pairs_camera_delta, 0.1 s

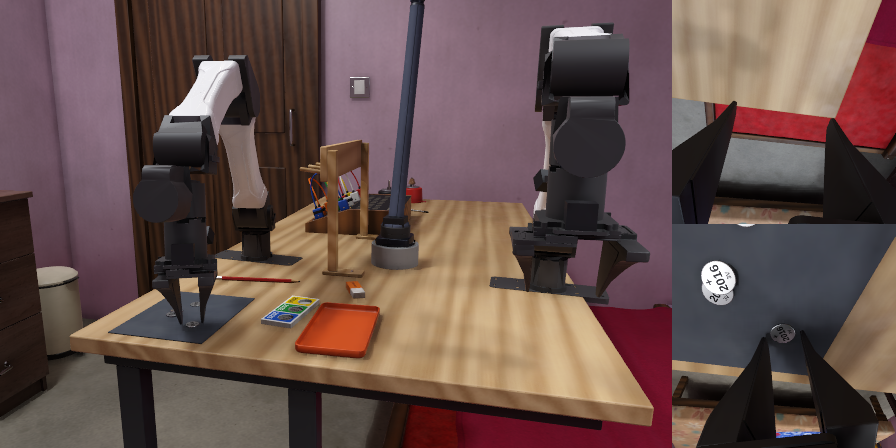R -214 136 756, 3 100 3, 98 -3 18, 28. L 270 72 607, 2 98 20, 96 4 -28, 75. Camera 304, 0 -98 -20

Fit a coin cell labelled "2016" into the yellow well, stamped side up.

R: position x=+0 y=+3 z=-1 rotation rx=-0.2 ry=+0.0 rz=+0.0 grip=-1 | L: position x=+0 y=+0 z=+0
